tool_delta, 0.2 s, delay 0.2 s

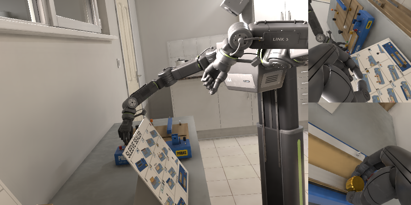R -183 451 1414, 1 100 1, -33 2 -94, 20, tips 12 22 105, 20 54 106, 6 54 105, -8 34 55, -18 32 50. L 162 167 920, -53 82 -22, 9 -21 -97, 0, tips 15 -31 91, 16 -48 92, 6 -37 62, -8 -34 56, -18 -33 50. Base. Camera 535, -2 18 98, 99 13 0

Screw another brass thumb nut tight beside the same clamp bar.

R502501499499501585483t502516495i499490497m499492496r500500497l501500497 L500501501500500500500t500500500i500500500m500500500r500500500l500500500 B500500500
